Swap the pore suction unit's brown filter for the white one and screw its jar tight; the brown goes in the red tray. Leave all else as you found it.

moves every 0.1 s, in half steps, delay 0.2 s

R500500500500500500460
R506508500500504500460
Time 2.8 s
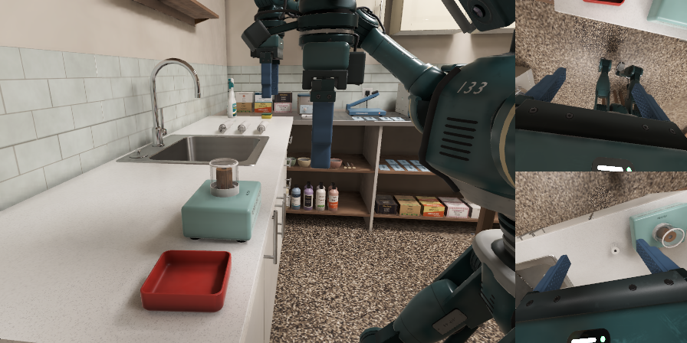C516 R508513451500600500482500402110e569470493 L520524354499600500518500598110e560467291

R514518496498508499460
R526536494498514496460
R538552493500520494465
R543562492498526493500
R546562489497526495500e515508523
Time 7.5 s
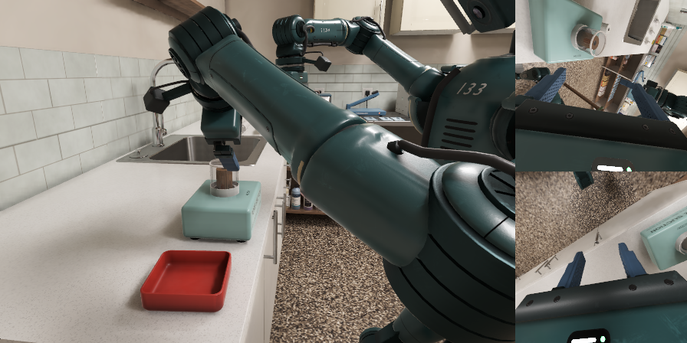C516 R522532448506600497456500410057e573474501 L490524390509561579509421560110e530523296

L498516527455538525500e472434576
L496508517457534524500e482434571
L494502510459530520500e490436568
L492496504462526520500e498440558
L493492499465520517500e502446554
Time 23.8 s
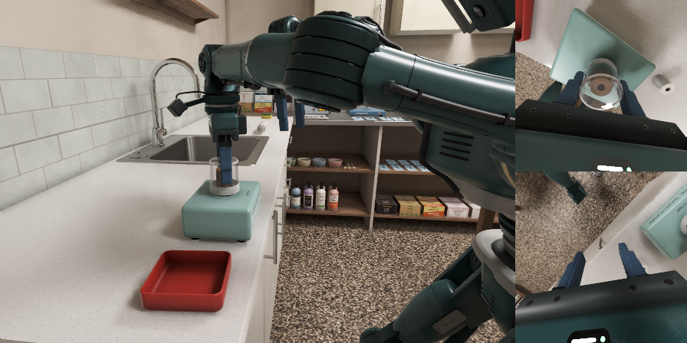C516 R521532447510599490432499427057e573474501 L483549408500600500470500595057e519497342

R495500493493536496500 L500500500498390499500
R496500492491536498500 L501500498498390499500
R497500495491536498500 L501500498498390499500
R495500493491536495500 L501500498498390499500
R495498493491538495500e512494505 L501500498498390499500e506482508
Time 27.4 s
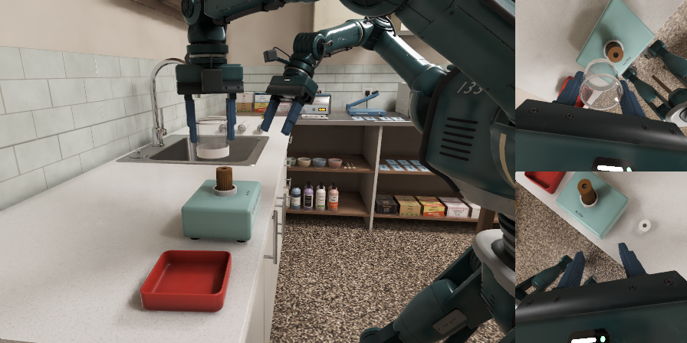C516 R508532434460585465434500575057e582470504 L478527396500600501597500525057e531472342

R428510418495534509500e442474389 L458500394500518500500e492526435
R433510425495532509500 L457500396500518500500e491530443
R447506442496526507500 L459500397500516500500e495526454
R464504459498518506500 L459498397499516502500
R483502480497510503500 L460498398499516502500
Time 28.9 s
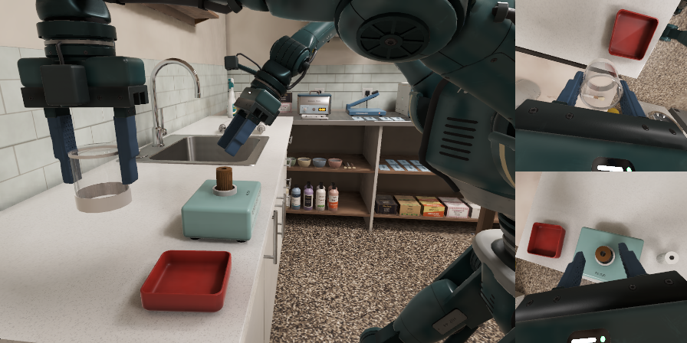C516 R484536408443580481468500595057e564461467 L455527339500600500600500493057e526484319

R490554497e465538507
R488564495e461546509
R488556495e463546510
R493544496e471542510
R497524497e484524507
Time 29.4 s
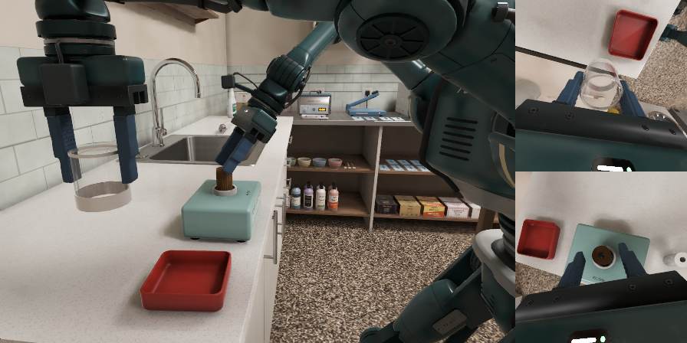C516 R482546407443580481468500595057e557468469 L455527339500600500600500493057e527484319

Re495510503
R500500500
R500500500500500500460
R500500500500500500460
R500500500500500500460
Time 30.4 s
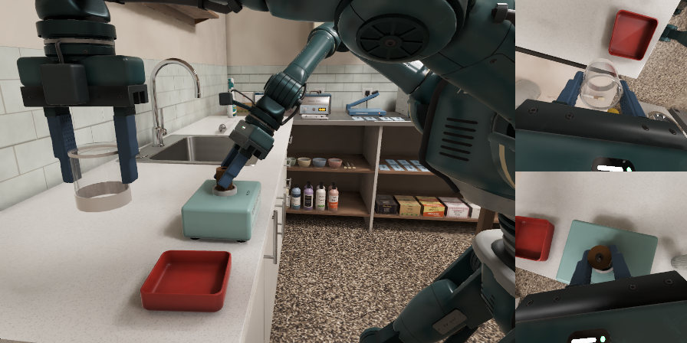C516 R481552407443580481468500595030e553474470 L455527339500600500600500493057e526485319

R500482500
R500460500
R498430499
R499420489
R495446456500496500500
R489488423500492500500
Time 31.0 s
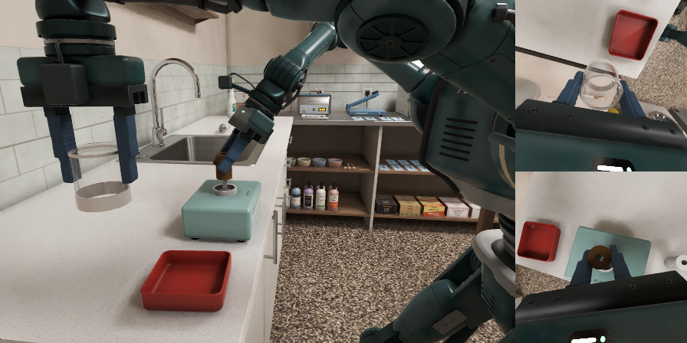C516 R481542406443579480468500595030e555472472 L455527339500600500600500493057e526485319

R486524405500490500500
R488536403500490500500e469526422
R489542404499490502500
R489542404499490502500
R489542404499490502500
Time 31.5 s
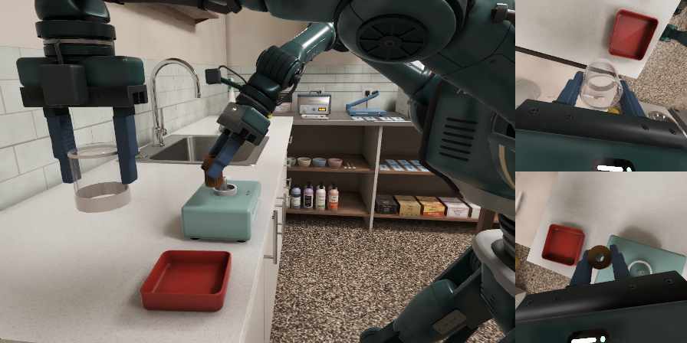C516 R478543386445580477461500592030e550474459 L455527339500600500600500493057e527485319

R488542406500490500500
R489542407500490500500
R490538413499490502500e483570436
R491530433e490558450
R493520455500496503500e496544465
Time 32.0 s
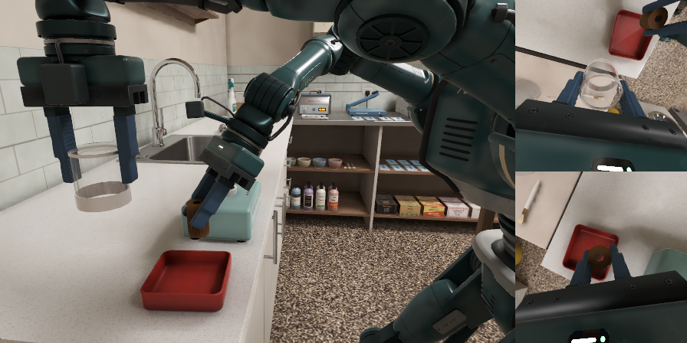C516 R475554361447580472453500588030e544488439 L455527339500600500600500493057e527485319

R497510479
R499504492500498500500
hold
hold
R499514502
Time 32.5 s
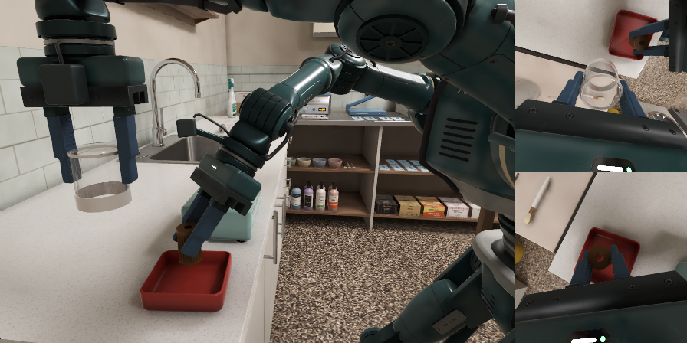C516 R474557352447580470451500587030e543498430 L455527339500600500600500493057e526485319

R499528502e493522505
R500540500e492530504
R502542501e492530501
R500538500e493532502
R500532500e495530506
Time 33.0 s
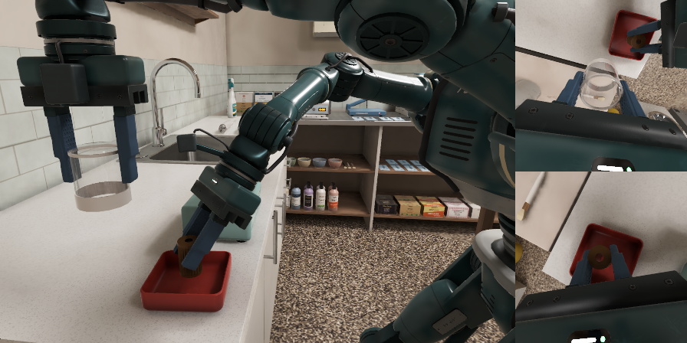C516 R474563352447580470450500587030e541501431 L455527339500600500600500493057e527484319

R499518502e496520505
Re499506502
hold
hold
R500504500500500500527
hold
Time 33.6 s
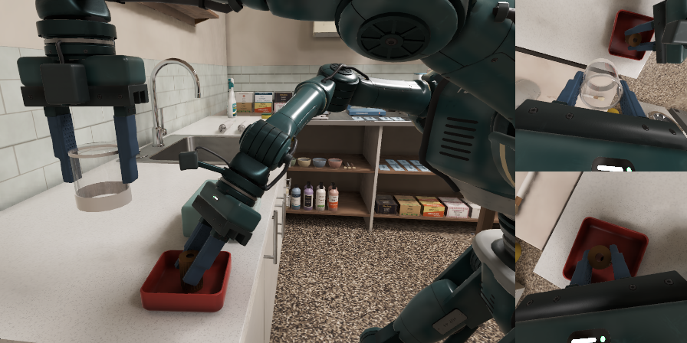C516 R474568352447579470450500587030e540507432 L455527339500600500600500493057e526484319

hold
hold
hold
hold
R500488500
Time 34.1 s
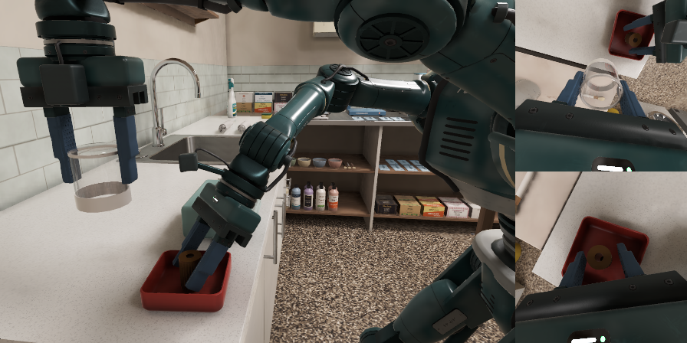C516 R474569352447579470451500587056e540507431 L455527339500600500600500493057e526484319

R502468501
R501442508500502500500
R502418520
R503422547500506500500
R504450582500510500500
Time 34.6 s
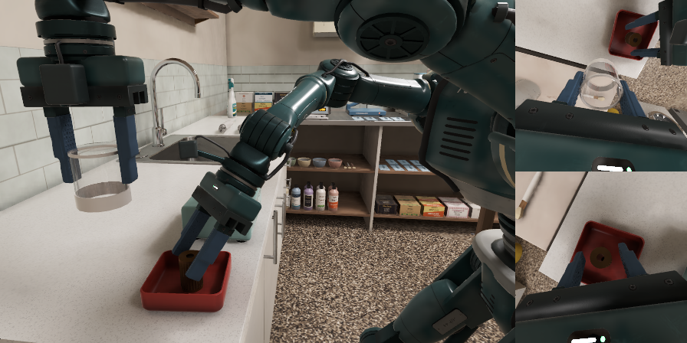C516 R474563353447579470451500587057e540504433 L455527339500600500600500493057e527484319

R506476605500512500500
R505486614501514498500
R507488616501514498500
R507490616501514498500
R507490616500514500500
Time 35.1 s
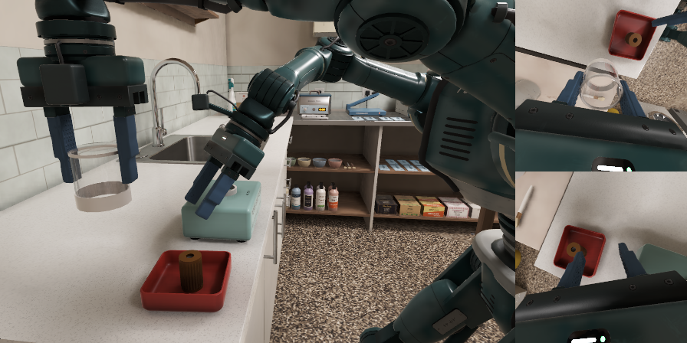C516 R475550374445579475459500591057e541491452 L455527339500600500600500493057e526484319

R507490619500514500500
R507490616501512498500e533482585
R508490614501512498500e538484579
R508488614500514500500e542488577
R508490614500514500500e543496576
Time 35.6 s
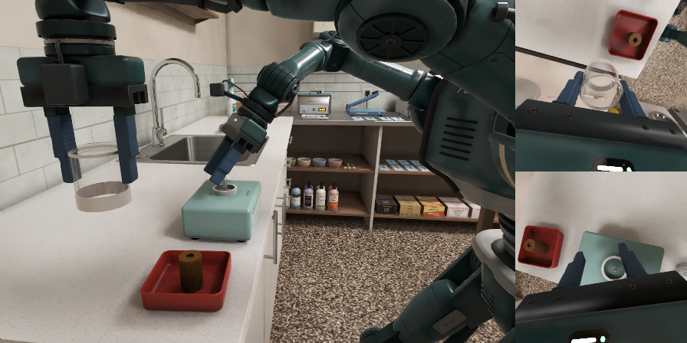C516 R478547404442579482470500595057e548486476 L455527339500600500600500493057e526484319

R507490613501514498500e546498573
R508490614501514498500e547504568
R508506606501512498500e545510561
R507534595500512500500e536520551
R503552568500508500500
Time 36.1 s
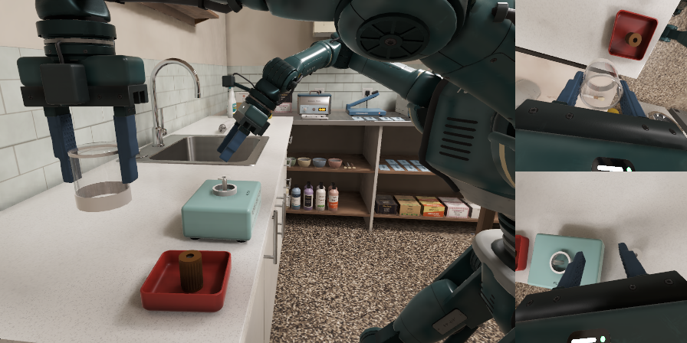C516 R480544434440579489482500598057e560484496 L455527339500600500600500493057e527484319

R502554535
R501538511
R502518501
R501504498500502500500
hold
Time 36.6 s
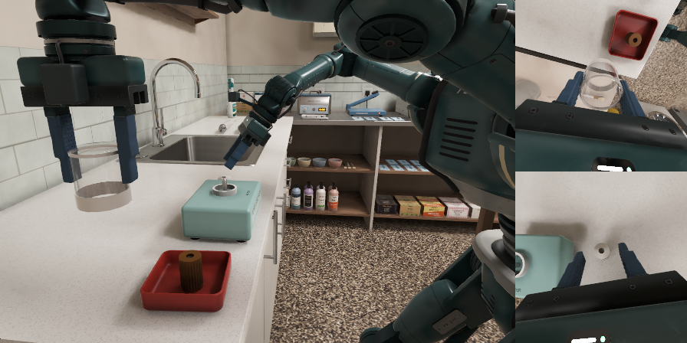C516 R481554449440579492487500599057e565490505 L455527339500600500600500493057e526485319

R500500500
R497508500
R491524498
R485540496
R481554495
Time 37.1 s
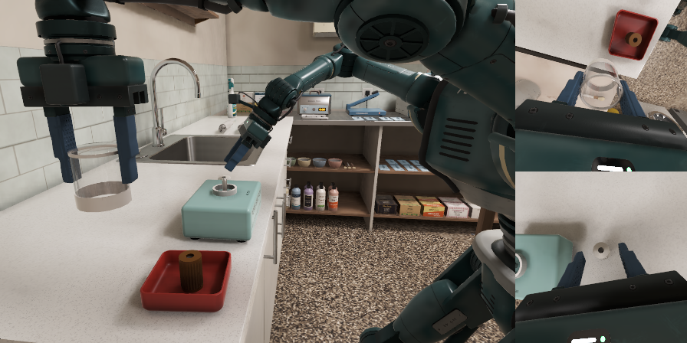C516 R481555449440579493488500599057e564491505 L455527339500600500600500493057e526485319

R483554496e476522485
R487546497
R491528495
R496514499
hold
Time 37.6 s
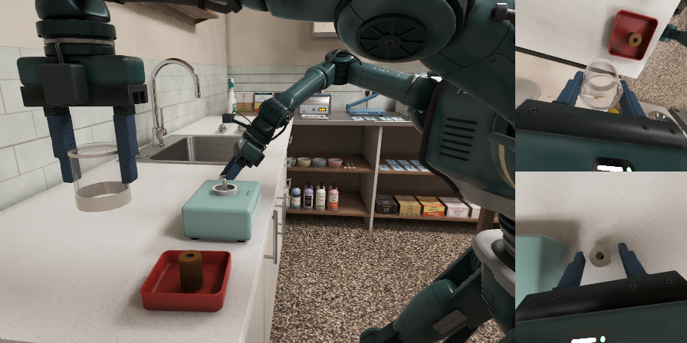C516 R477567448440580493488500599057e559496502 L455527339500600500600500493057e526485319

hold
R500500500500500500460
R500500500501500498460
R500500500501500498460
R500498500500500500460
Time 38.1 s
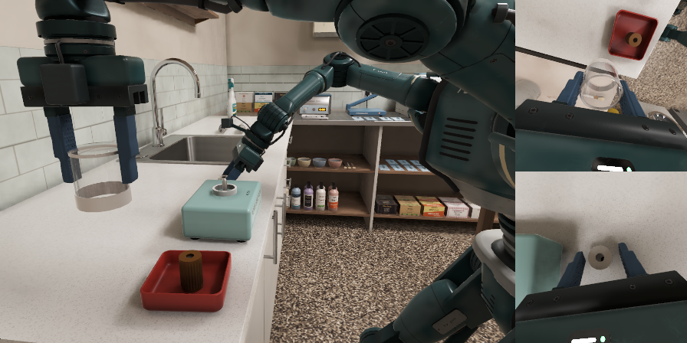C516 R476569448440580493488500599053e558497501 L455527339500600500600500493057e526485319

R500500500500500500465
hold
hold
hold
R501482498
R501462496
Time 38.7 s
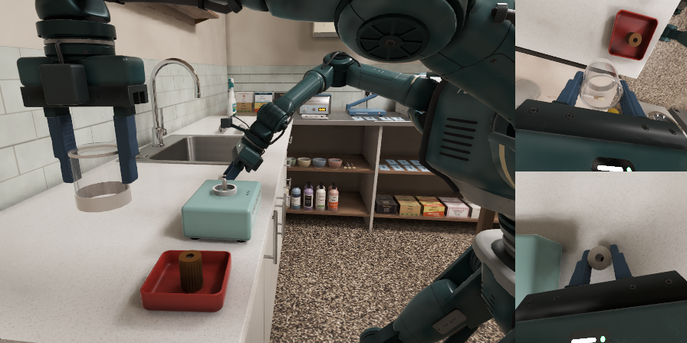C516 R476569448440580493488500599031e558497501 L455527339500600500600500493057e526485319

R502440488500498500500
R502426479500496500500e509462492
R506424455500494500500e503458481
R507432433500490500500e493464471
R510448417500488500500e484472460
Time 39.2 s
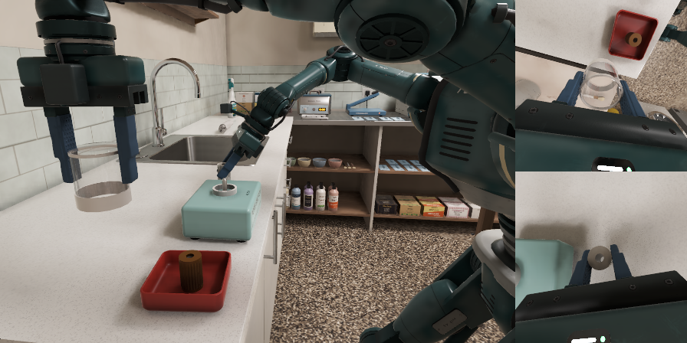C516 R477558446440580492487500599031e560492501 L455527339500600500600500493057e526485319

R509460411500488500500e479476456
R511466407500488500500e477480452
R511466407499486502500e479482451
R511470410499486502500e482484450
R510476420500488500500
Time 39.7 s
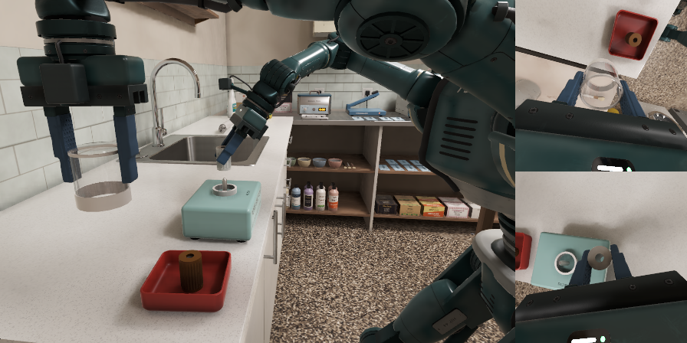C516 R479545425441580487477499597031e556484490 L455527339500600500600500493057e526484319

R508496444498492499500
R503512469
R502514488500498500500
hold
hold
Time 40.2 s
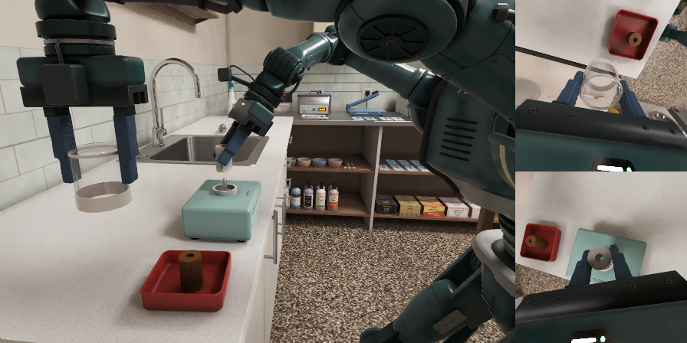C516 R481541407443580481469500595031e551482480 L455527339500600500600500493057e526485319

hold
R499512502
R500524500
R500532500
R500534500
